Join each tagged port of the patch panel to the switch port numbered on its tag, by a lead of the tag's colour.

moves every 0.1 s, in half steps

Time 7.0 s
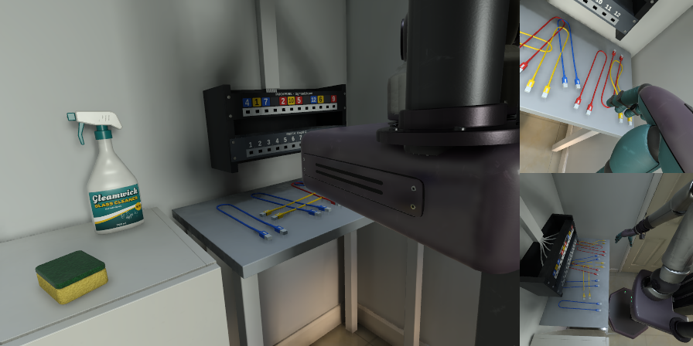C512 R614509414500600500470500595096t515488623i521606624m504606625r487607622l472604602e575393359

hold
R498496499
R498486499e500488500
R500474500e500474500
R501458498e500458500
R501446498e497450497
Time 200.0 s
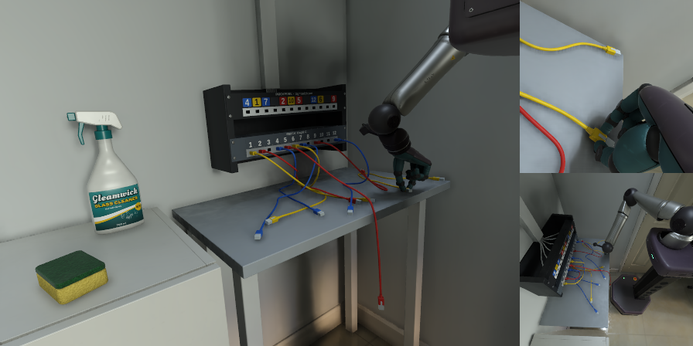C512 R606557447497600508594500533000t515537622i516561623m507543570r490540562l479540556e645445434

Rt501505499i501495499m500500497l501501498
Rt501502500i501499500m500500497r500501497l500500498e490492505
Rt501499500i500501500m500500497r500501497l500500498e463468518
Rt500498501i499502501m500501498r500501498l500500498e431442530
Rt500499501i499501501m500501500r500501500l500501499e406426537
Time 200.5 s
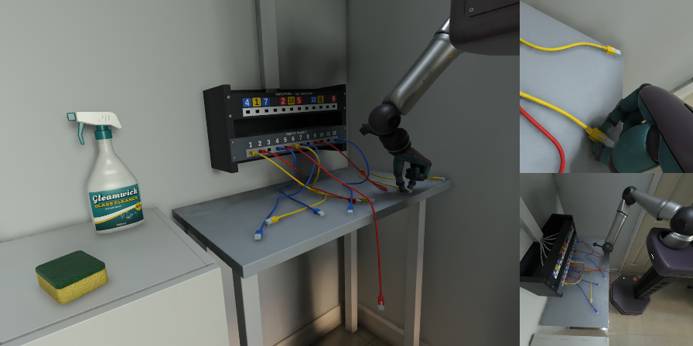C512 R606557447497600508594500533003t516535623i516563624m507544565r490541558l479540553e640441436

Ri500501501m500500502r500500502l500500501e389422533
Rt500496500m500500503r500500503l500500502e384424526
Rm500500504r500499503l501499503e381434517
Rt499495501i499501501m499500506r500499506l501499505e374440509
Rt500496501i499502501e371450501
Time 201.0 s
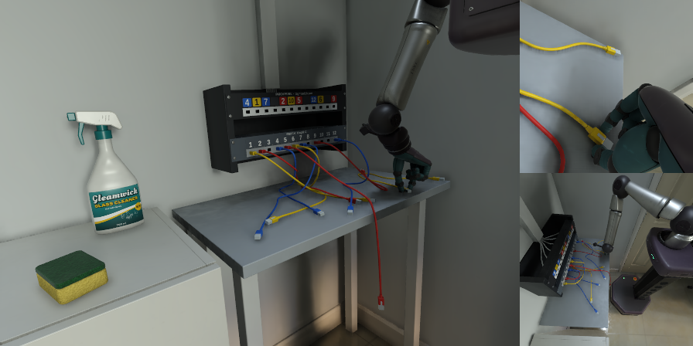C512 R606557447497600508594500533007t515531624i516563625m507544570r490541562l479540556e618426441

Rm500499504r500500504l500499503e365456493
Ri499503500m500500502e373464487
Rt500499500e403478486
Ri499503500
hold
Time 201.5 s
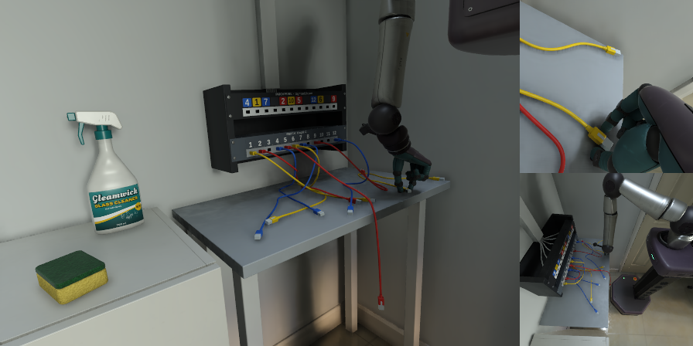C512 R606557447497600508594500533010t515529624i515565625m506543574r490540566l479539559e596419439

hold
hold
R501496498
R500478497500496500500
R498458499502488501500
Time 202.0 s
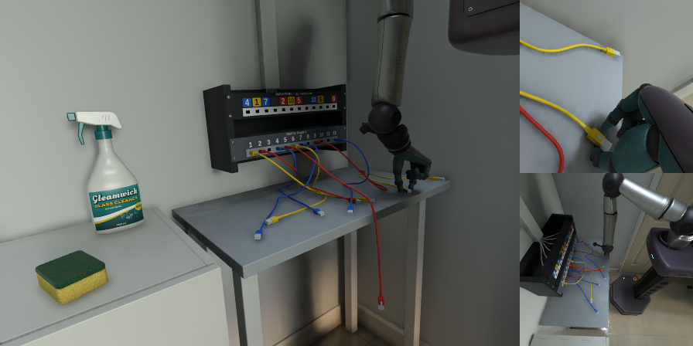C512 R606555447497600508594500534011t515528624i515566625m506544574r490541566l479539559e595418439

R494450498503468503500i500499500
R490456496506450502500
R488468495507436504500
R486478495508428507500e510490498
R484482497506424508500e527494503
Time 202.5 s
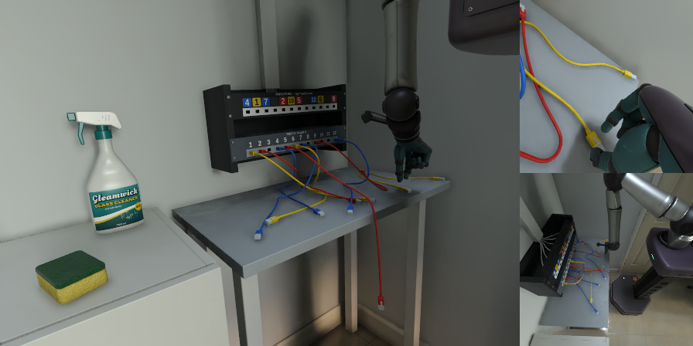C512 R604548447492599510575500566011t515528624i515565625m506544574r490541566l479539559e594411437

R484486497506420508500e544498507
R481486497505416510500
R481488497506414511500
R482488500505412512500
R483490498504412514500
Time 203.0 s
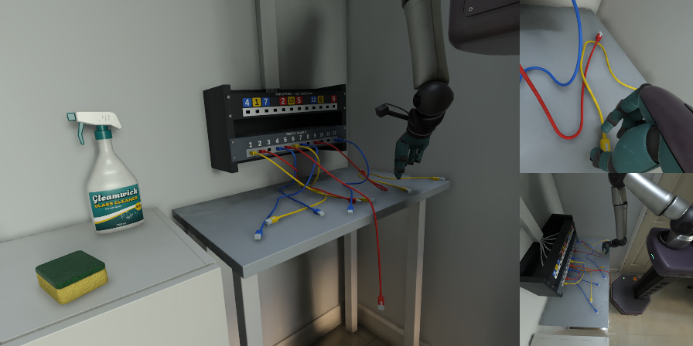C512 R600545447481598505526500597011t515528624i515565625m506544574r490541566l479539559e604411438

R483490501501410514500
R483490501499410513500
R486490504499408513500
R489490504498408511500
R490492505497408513500e556490491
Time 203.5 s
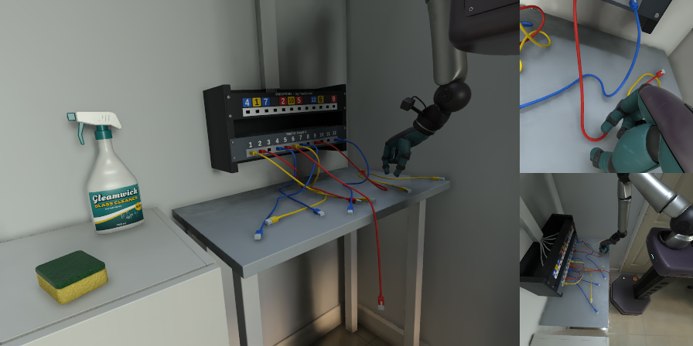C512 R596543447474596489465501594011t515528624i515565625m506544574r490541566l479539559e619408437

R492492506495410512500
R494494510494410510500
R495494512492410509500
R498496511489410506500
R499496510488410505500
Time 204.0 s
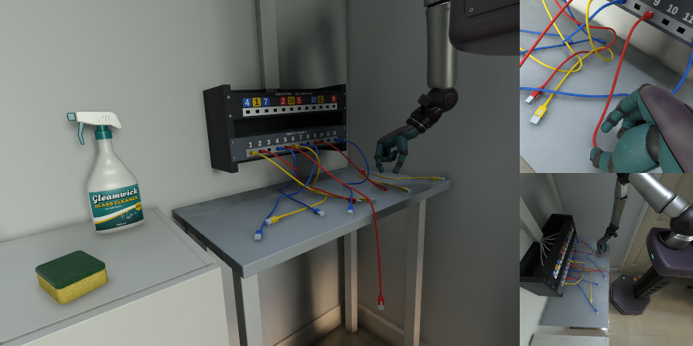C512 R594542449480593470417500555011t515528624i515565625m506543574r490541566l479539559e619409438

R505496512486410504500
R510498516485412502500
R517500520485416502500
R521502524484422500500
R526504525484426500500
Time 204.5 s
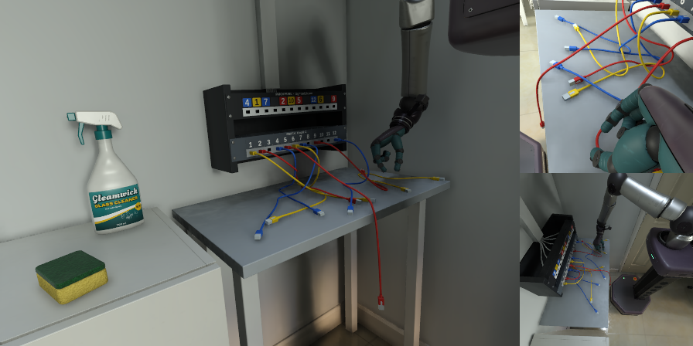C512 R597542453501589454400501500011t515528624i515565625m506543574r490541566l479539559e607420440

R527508524486432498500
R527520518487440497500
R525532511488450495500
R520542502493468496500
R514544493496482499500
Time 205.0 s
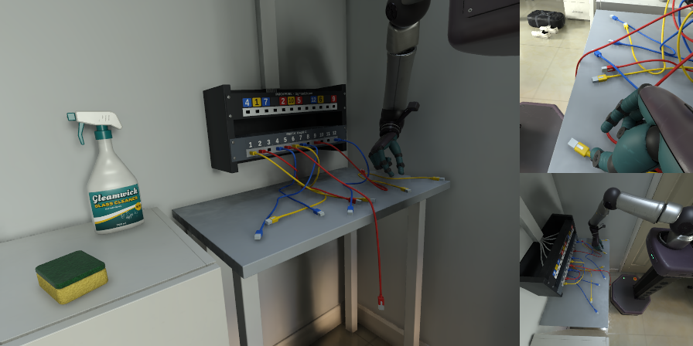C512 R603547456520585451406502465011t515528624i515565625m506543574r490541566l479539559e601436441

R508534491
hold
hold
hold
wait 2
R506504484503508500500
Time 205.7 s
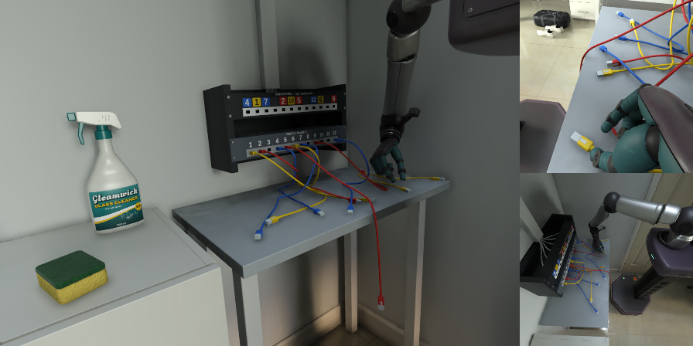C512 R604551455521585451407501463011t515528624i515565625m506543574r490541566l479539559e601441441

R512510471504514501500e519482503
R515520465504514501500
R512524471503512500500
R509528481
R505524488
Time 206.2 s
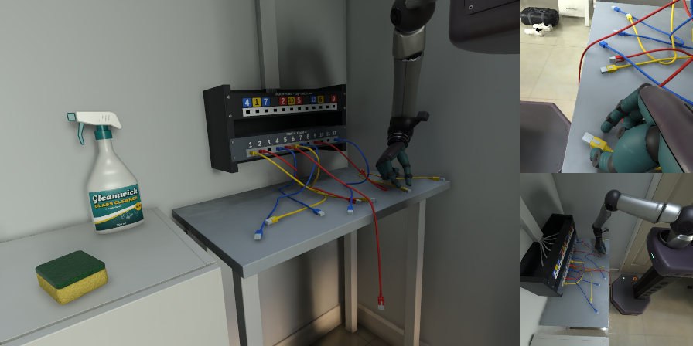C512 R606555450517585451405502470011t515528624i515565625m506544574r490541566l479539559e604439441

R502520494
R501516496
hold
hold
Rt499505500i500496500
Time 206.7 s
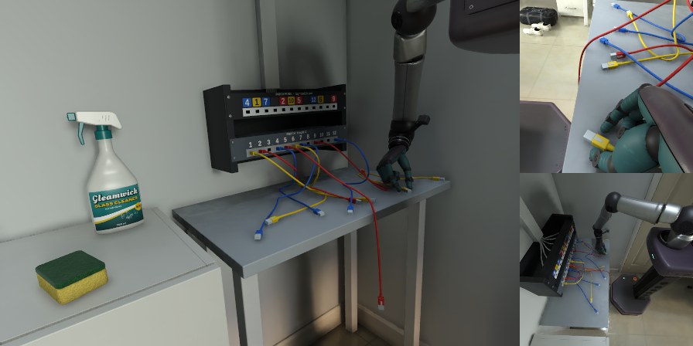C512 R606557450516586451404501471011t516528625i516565625m506543574r490541566l479539559e605441441

hold
Rt499506500i500496500
Rt499506500i500495500
Rt499506500i500495500
Rt498506500i500494500
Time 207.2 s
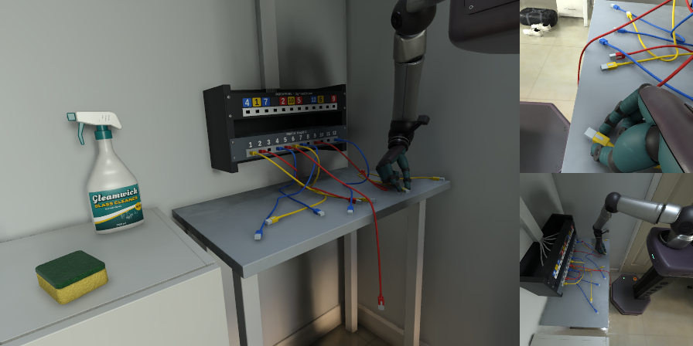C512 R605557450516585451404501471003t516534625i516562626m506543574r490541566l479539559e605441441

R505510497t498502499
Rt499508497i501491497r500500499
R505510497501500498500t500515494i502484494m500500497r500500497l501501498
Rt502520492i503479491
R505506497m500500497r500500497l501500497
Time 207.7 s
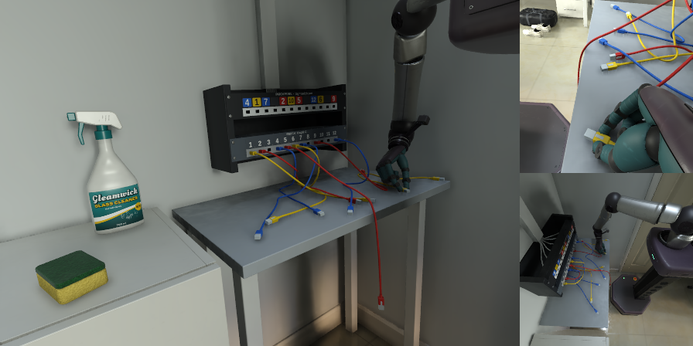C512 R605557450516585451404501471000t516537624i516560626m506544572r490541564l479539558e605442441

R506500500m500500497r500500497l500500498
R504492501m500500497l500500498
R503484503m500500497r500500497l500500498
R500478503
R500476503t501512496i502485495m500500497r500500497l500501498
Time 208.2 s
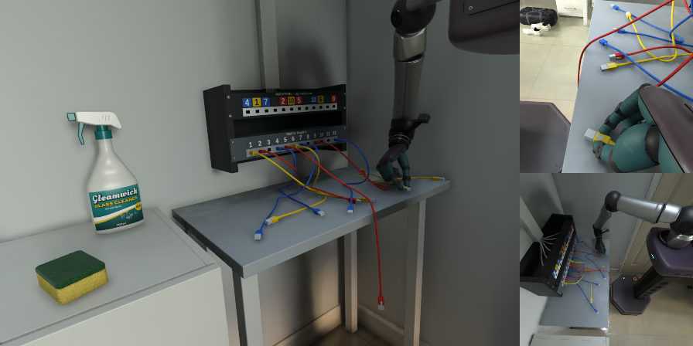C512 R606555450516586451404501471000t516537624i515560626m506544568r490540560l479539555e604440441

R499480502t501507498i502490497m500500497l500501498
Rm500500497r500501498l500501498
Rt501508498m500500497l500501498
Rm500501498r499501499
hold
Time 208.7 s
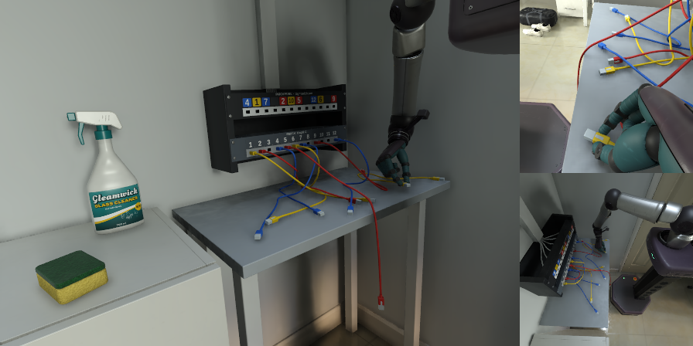C512 R606553451516586451404502471001t516536624i516560626m506544564r491541557l478541552e604438441

Rt501509497m500501499r499501499l500501499
R500496497t501510497
R500474497497500500500t501511497i501489497r500501499
R498450499493502499500r500501499
R484430500489516498500
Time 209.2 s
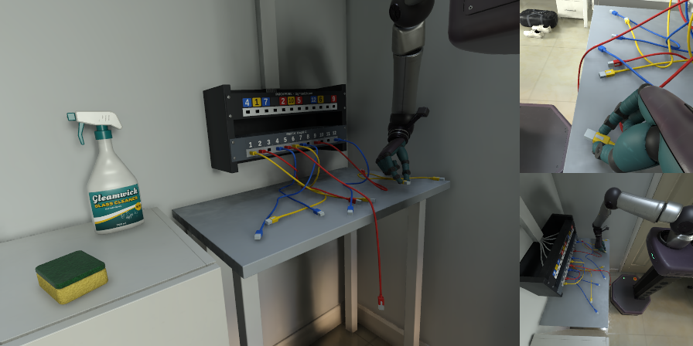C512 R606550450516585450404501471001t516536625i516560626m506545563r490542556l478542551e603435441

R470424500486534498500e504440498
R456432499484550497500e513440498
R450444499484558500500e521446497
R449458500486564501500e522452496
R449464503487568502500e522456496
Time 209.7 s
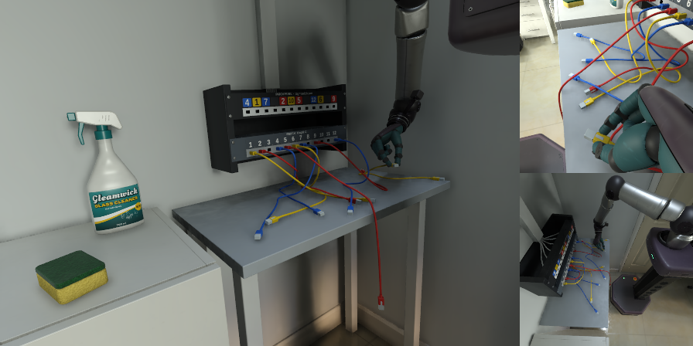C512 R597537450500579439400501502001t516536625i515560626m506545563r490543556l478542551e605424441

R455468506487570502500e528458495
R459470507488570505500e532458494
R465472509488572505500e538462493
R471474512488572508500
R474476514488572508500
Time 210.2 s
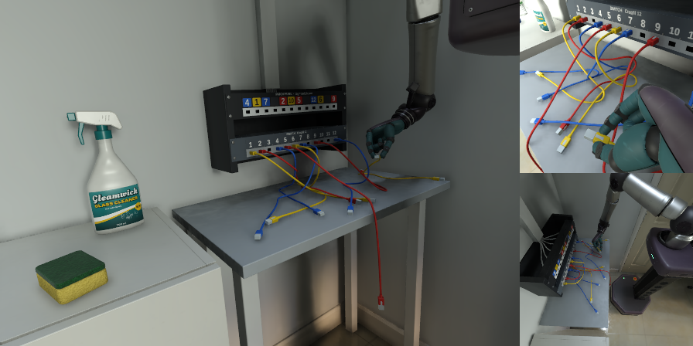C512 R587531452467573440413501549001t515536625i515560626m506545563r490543556l478542551e612416440

R477476514489572509500
R478476516492574509500
R478476516495574509500
R478476516495574509500
R478476516496574507500t503510497i502488496
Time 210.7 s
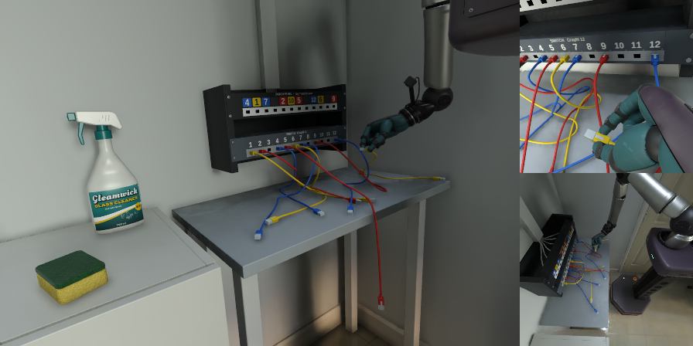C512 R581526457437567461448500585001t515537625i515560626m506545563r490543556l478542551e620409437

R478474516496574507500
R478474516498574506500
R478474516499574504500
R475476516500574503500t502512496i502488496
R475476516500574500500t501510496
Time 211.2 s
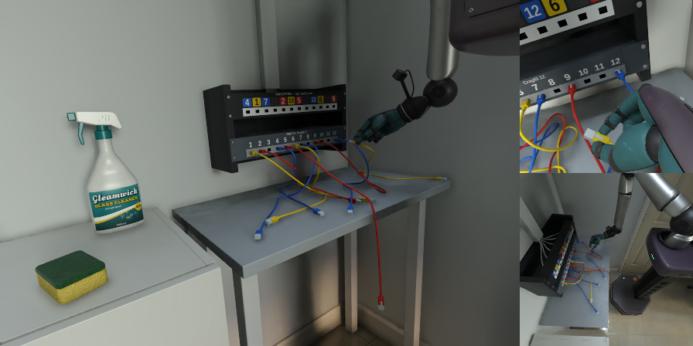C512 R576521462423564497496500600001t516536625i516560626m506545563r490543556l478542551e623403435

R475478516500572500500
R474480517500570497500t502513496i502486495
R474482517498568496500t502515495i502485494
R473482519498564493500t503518494i503483493
R473484519497562492500t503520492i504481492
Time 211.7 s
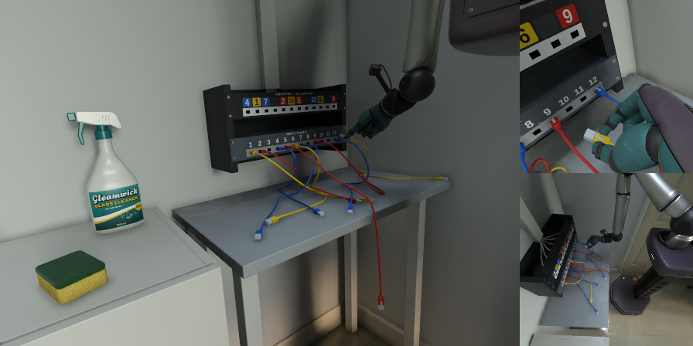C512 R571517467431565532542500591001t516536624i516559625m506545563r490543556l478542551e612401435

R473486519495556490500t503522491i504479491
R473490519492552491500t503523491i503478491
R473492522491546489500t503519493i501480492
R472498523488540487500t503516494i500482493
R472504529485532484500t504518493i501480492
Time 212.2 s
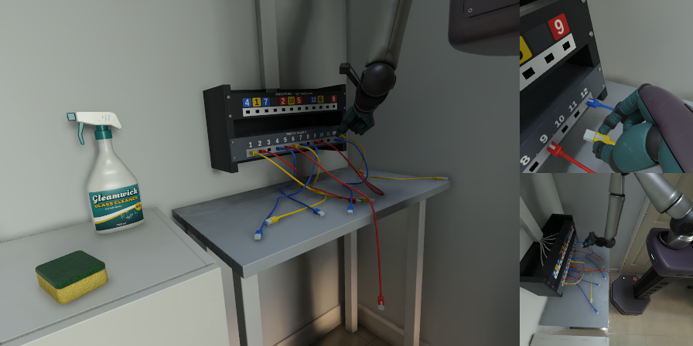C512 R566515472451571550571500571000t516537624i516560626m506545563r490543556l478542551e598397433

R471510530480524483500t504516494i503482493
R475514531478516483500t503510497i502489496
R476518530478508483500
R481518528479502484500
R483518525481500486500t501510497
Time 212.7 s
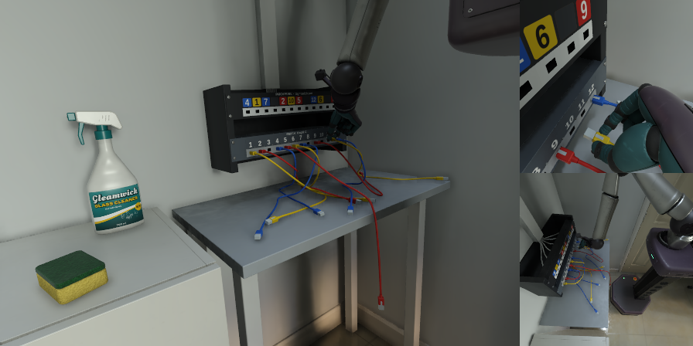C512 R561519479465583544578500562001t517536624i516560625m506545563r490543556l478542551e590396430

R488512516
hold
R499500502497500497500
hold
hold
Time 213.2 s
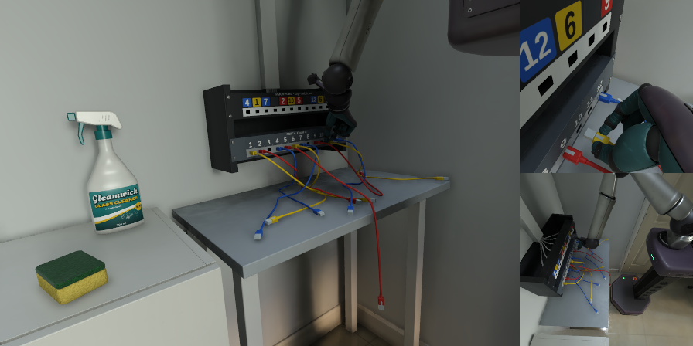C512 R559521481469587539578500562001t517536624i516560625m506545563r490543556l478542551e588397430

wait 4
R504500498
R506500500
hold
R503498500
hold
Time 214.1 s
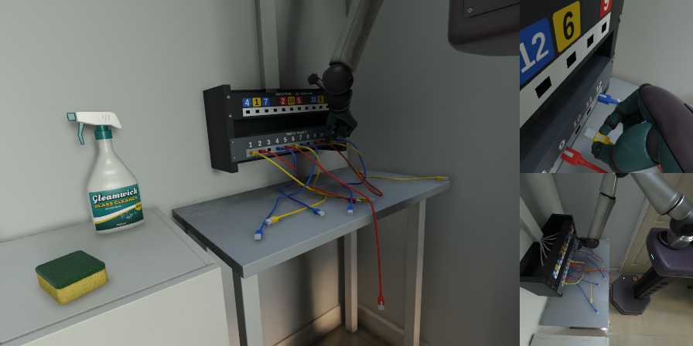C512 R560521481469587539578500562001t517536624i516560625m506545563r490543556l478542551e589397430

hold
R496500505
R492500509
R491500511
R493500508
R498498506
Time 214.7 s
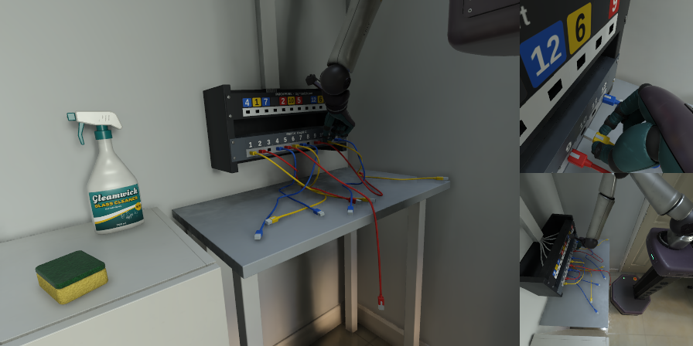C512 R559521482469587539578500562001t517536624i516560625m506545563r490543556l478542551e588398430

R499498504
R498498506
hold
R497500503
hold
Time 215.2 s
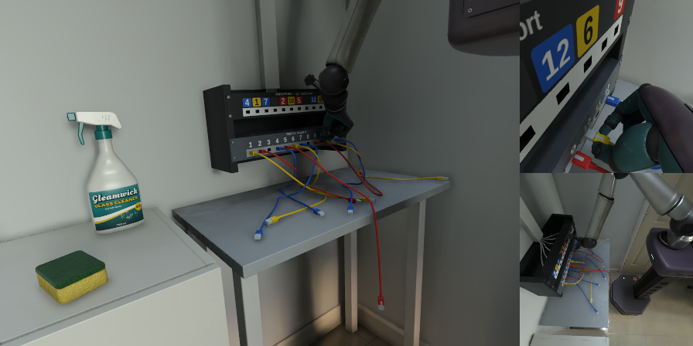C512 R558521483469587539578500562001t516536624i516560625m506545563r490543556l478542551e588398430

hold
hold
R499498504t502513496i502487496
R496496507
R495496509t502516494i502484494
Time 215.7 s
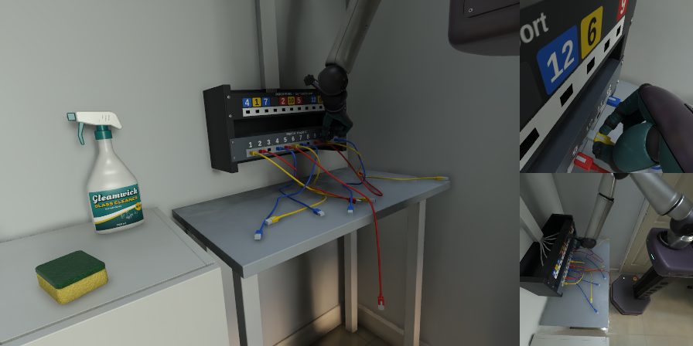C512 R558521484469587538578500562001t515536624i516560626m506545563r490543556l478542551e588398430

R494496510t502513496i502487496
Rt502504499i501495499
Rt501498500i500501500
R498500499t502496500i500503499
R501500496i500503499
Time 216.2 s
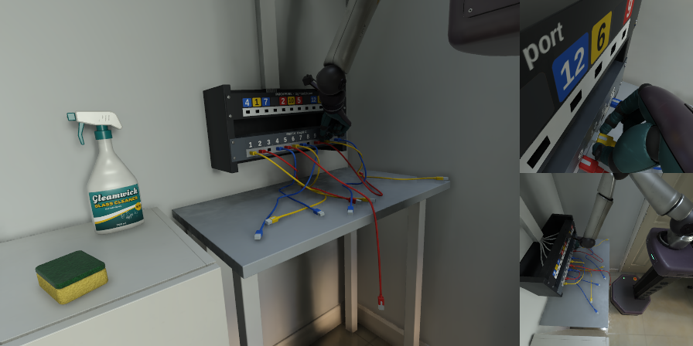C512 R557521485469587539578500562005t516534624i515563625m506545563r490543556l478542551e588398431

Ri500502500
R505498494502500501500
R507500492505504504500t500499500
R506502490509508508500
R508504488513512509500t500498500i500498500m500500502r500499502l500499501
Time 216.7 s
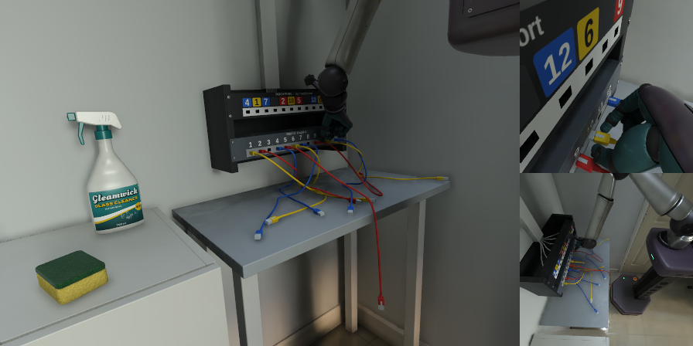C512 R557521484468585542580500561007t516532624i515565626m506545563r490543556l478542551e588399431

R508504485516516512500t499498500m500497504r500498506l501498505
R509506484516516512500m500497504
R507506483518516513500m500498504
R507506483519516512500
R509506484519516512500i500499499
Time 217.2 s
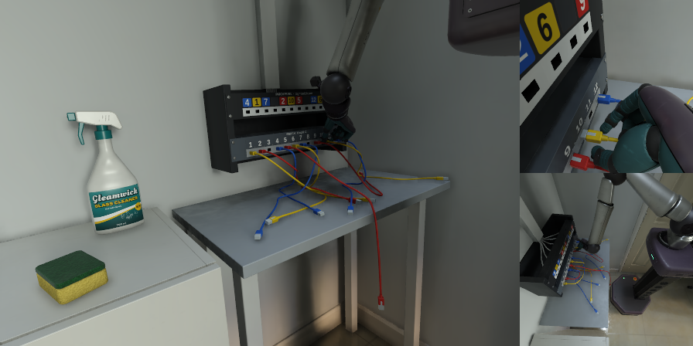C512 R559522482467577555586500551007t515531624i515564626m507542568r490541562l479540556e586403432

R508506485516516509500m500501501
R508506488515514508500m500501501
R505502491m500501502r500500501l500500501
Rr500500502
Rm500501503l500500502
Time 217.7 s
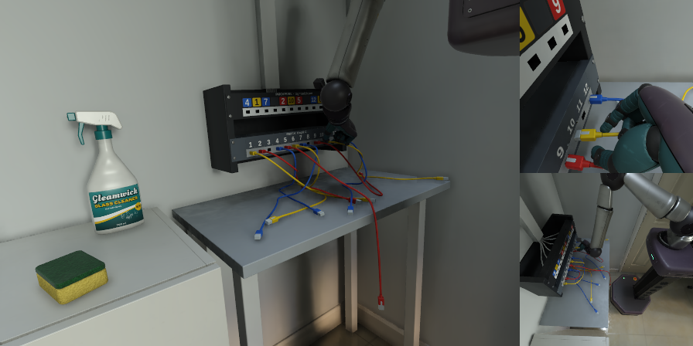C512 R560523480468571563589500545007t515531624i516563625m507543570r490541563l478540557e583407433

Rm500500502r500500502
Rm500500502r500500502l500500502
Rt500504500i500497500m499500503r500499502l501499502
hold
Ri500497500m500500502r500500501
Rt500504500i500496500
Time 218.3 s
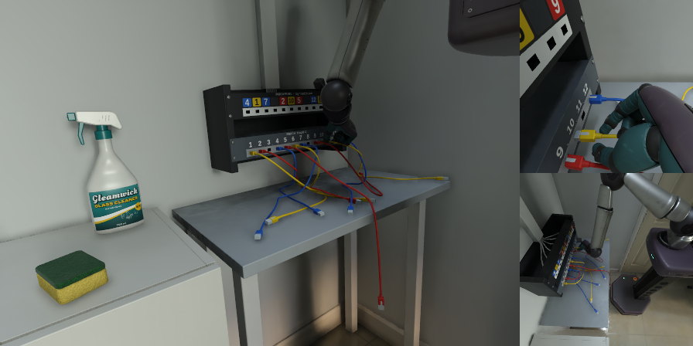C512 R560523480468571563589500545002t515534624i516560625m506543574r490540566l479539559e583407433

hold
Rt500503500i501496500
Rt500504500i501495500
hold
Rt500502500i499500500
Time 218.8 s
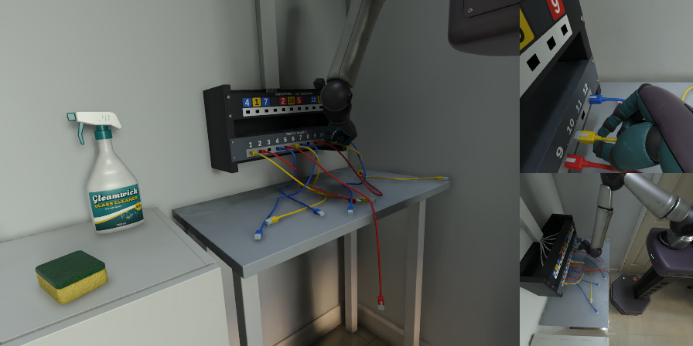C512 R560523480468571563589500545000t515538625i516557626m507543574r490540566l479539559e583407433

Rt501510497i502489496m500500499r500500499l500500499
Rt501517494i503482493m500500497r500500497l500500497
Rt501513495i502485495l501500497
R499498502t501513495m500500497r500500497
R493496508i503485494m500500497r500500497l501501497
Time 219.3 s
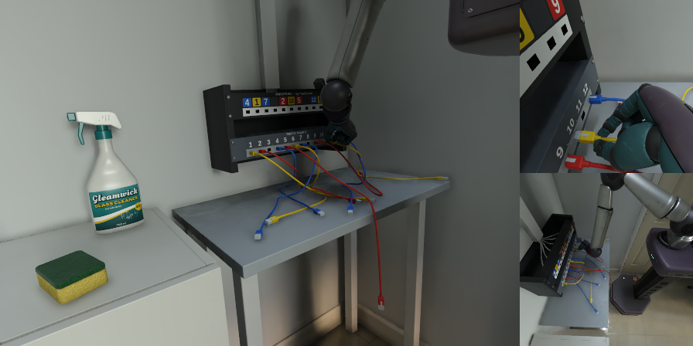C512 R560523480468571563589500545000t515539624i516555626m507543571r490540563l479539556e583407433

R488496514t501515495i503485494m500500497
R483494520t502517493i504482492m500500497r500500497
R480494523t502519492i503479491m500500497r500501497l500500498
R476494524t503521491i501475488m500500497l500500498
R469492526t502523489i497474487m500500497r500501497
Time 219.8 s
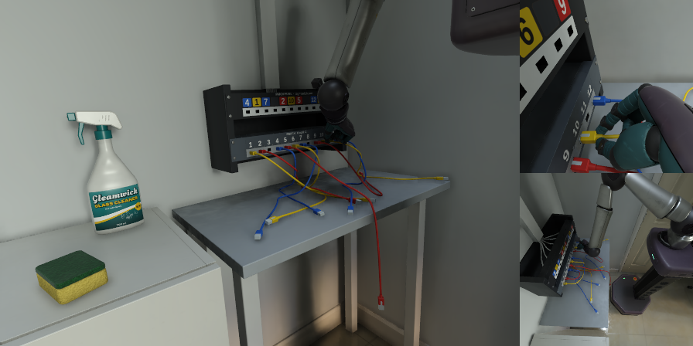C512 R559522482469571563590500544000t513542623i519557626m507543566r490541558l479540553e583407432

R469494526t504524488i501471485m500500497l500501499
R470494525m500501498r500501498l500501499
hold
R478498518t507519491i505472487r500501500
R488498511t506507497i503484494m500501503r500499502l501499503
